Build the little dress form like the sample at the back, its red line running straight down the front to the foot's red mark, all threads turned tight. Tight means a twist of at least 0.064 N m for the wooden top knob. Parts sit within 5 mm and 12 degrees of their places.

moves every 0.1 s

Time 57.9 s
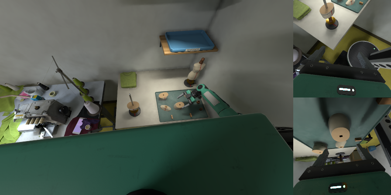C560 R576709354435574482526500404095e615629280 L429679277549574546553517417110e406619160

R507516500
R503508499
hold
hold
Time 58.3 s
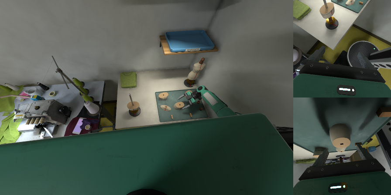C560 R579715354435574482526500404095e613630282 L429679277549574546553517417110e406619160

hold
hold
hold
R499499499
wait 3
R497506498
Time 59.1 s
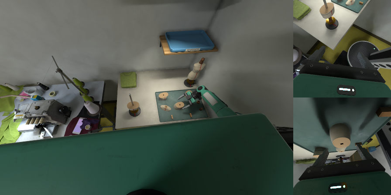C560 R579715354435574482526500404095e614630282 L429679277549574546553517417110e406619160

R496513497
R495519497
R494522497
R494519497
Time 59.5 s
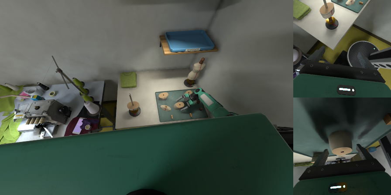C560 R577724353435574482526499404095e608632284 L429679277549574546553517417110e406619160

R496513498
R498506498
hold
R499500498501499500500
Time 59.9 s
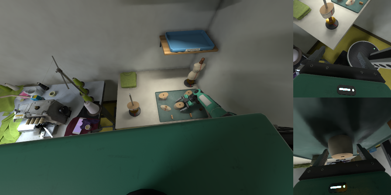C560 R577726353435574482526500404095e606633285 L429679276549574546553517417110e406619160

hold
R499499499500500500500
R499499499500500500460
R499499499500500500460
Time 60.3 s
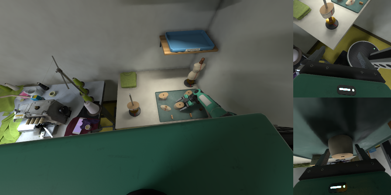C560 R577726353435574482527500404073e606633286 L429679277549574546553517417110e406619160

R499500498500500500460
R499500498500500500490
R499498498500500499490
R499492499500500499490
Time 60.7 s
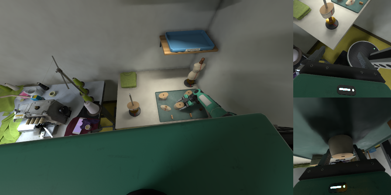C560 R576726353436575482527500404071e606633285 L429680276549574546553517417110e406619160

R499482499500500500500
R499470498
R496460498
R487453497500501500500
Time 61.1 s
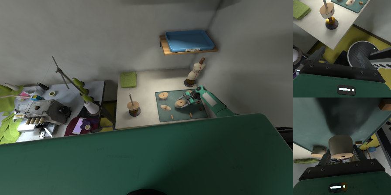C560 R576714353436575482527500404071e614631280 L429679276549574546553517417110e406619160

R476450496e521489487
R464453495500502501500e514492491
R454457495499503501500e507497493
R449460494499503501500
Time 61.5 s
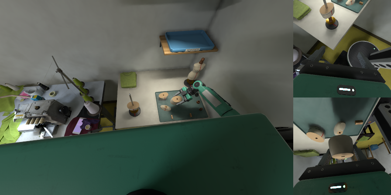C560 R561693351435574484523500403071e620628275 L429680277549574546553517417110e406619160

R449462495500502501500
R449462494500502501500
R449462494500503501500
R449462494500503501500
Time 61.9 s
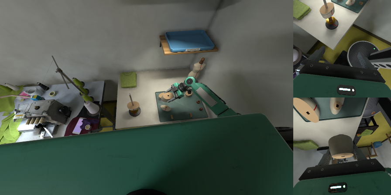C560 R536674349434574488519500402071e618629276 L429679277549574546553517417110e406619160

R449462494500503501500
R449462494500503500500
R449462494500503500500
R448462494500503501500
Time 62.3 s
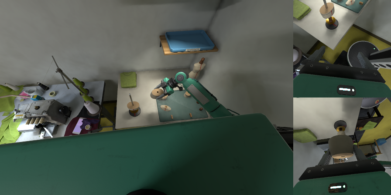C560 R513656347433573491514500401071e610632283 L429679277549574546553517417110e406619160

R449463495500503501500
R447467494500503500500e470506519
R446474494500502500500e466507517
R444482494500502501500
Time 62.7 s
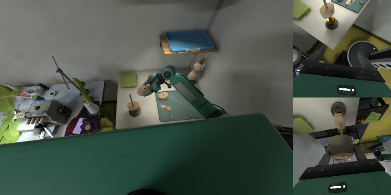C560 R490643345432573493510500401071e594635293 L429680276549574546553517417110e407619160

R444491494500502501500
R451498494
R459501495
R470502496
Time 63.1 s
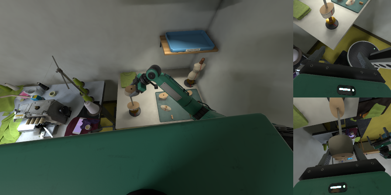C560 R470642343431572494509500400071e577637299 L430680276549574546553517417110e407619160

R482501497
R491501498
hold
hold
hold
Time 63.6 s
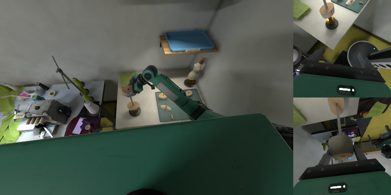C560 R467642342431572494509500400071e573638300 L430680276549574546553517417110e407619160

hold
hold
R499502499
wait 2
R499500498
hold
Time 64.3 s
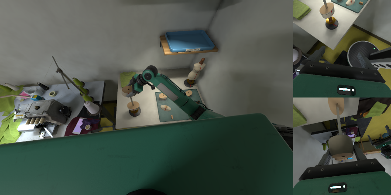C560 R467642342431572494509500400071e574638300 L430680276549574546553517417110e407619160

hold
R499503499
R499505499
R499506499501501499500
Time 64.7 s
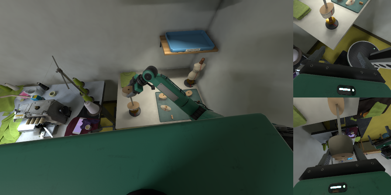C560 R467643342431572494509500400071e574638299 L430680276549574546553517417110e407619160

R499506499
R499505498
R499505498
R499505499
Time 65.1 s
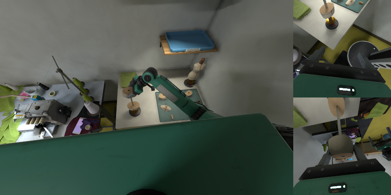C560 R467645342432573495508501400071e574638298 L430680276549574546553517417110e407619160

R499505499
R499505499
R499506499
R499506499
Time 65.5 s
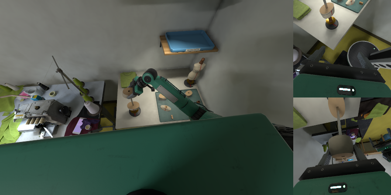C560 R467648342432573495508501400071e574639297 L430680276549574546553517417110e407619160

R499505499
R499505499
R499505499
R499505499
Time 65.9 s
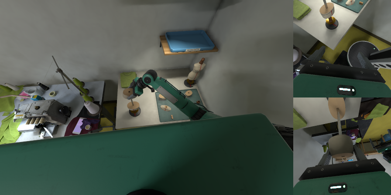C560 R467650342432573495508501400071e575639297 L430680276549574546553517417110e407619160

R499505499
R499504499
hold
hold
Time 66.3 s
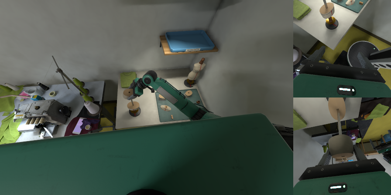C560 R467651342432573495508501400071e575640296 L430680276549574546553517417110e407619160

hold
R499507499e505503494
R499515498
R498523498
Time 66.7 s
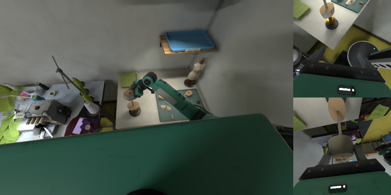C560 R467655342432573495508501400071e574641295 L430680276549574546553517417110e407619160

R499530499
R499538499500499500500
R499541499
R499543498
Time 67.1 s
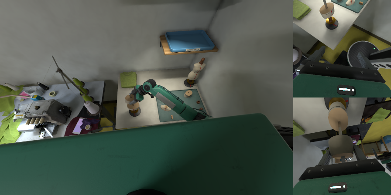C560 R467672342432573494509500400071e575643290 L430680276549574546553517417110e407619160

R500542498
R500539499
R500534499
R499525499
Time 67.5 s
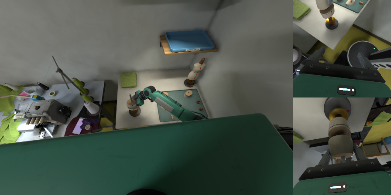C560 R467688342432573494509501400071e574645287 L430680277549574546553517417110e407619160

R499518499
R499512499
R500507498
R499504498
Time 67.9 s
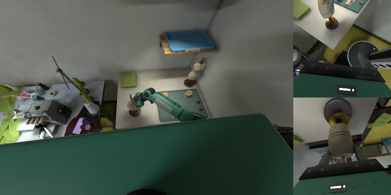C560 R467693342432573495509501400071e573645286 L430680277549574546553517417110e407619160

R499502499
hold
hold
R499500499500499500500
R499500499500499500531
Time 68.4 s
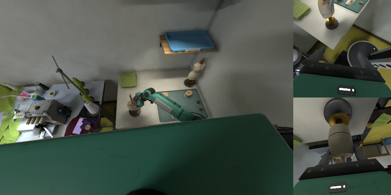C560 R467693342432573494510501400071e573645286 L430680277549574546553517417110e407619160

hold
R499500499
R499499499
R501499499
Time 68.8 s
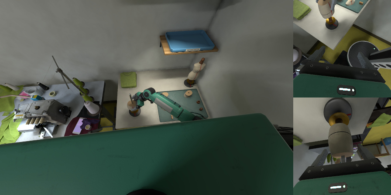C560 R467692342432573494510501400102e573645286 L430680277549574546553517417110e407619160

R507498500
R515497500
R527494501
R538491503500501500500e535496491
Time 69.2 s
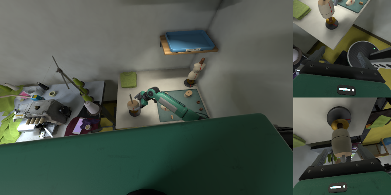C560 R477690343432573494509501400102e579644285 L430680277549574546553517417110e407619160

R548492508500503500500e540494487
R554496511500506500500
R557501516500511500500
R558505519500515500500
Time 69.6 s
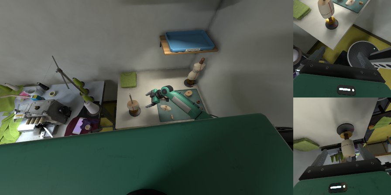C560 R501689349432573503496501400102e595641280 L430680277549574546553517417110e407619160

R559508521500517500500
R559508521500517500500
R560508521500517500500
R560508521500517500500
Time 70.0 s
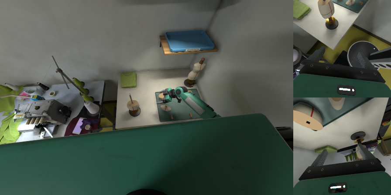C560 R528692359435573520470500404102e608637271 L429680277549574546553517417110e406619160

R560508521500517499500
R559507521499517499500
R560507521499517500500
R561508520500517500500e513493490
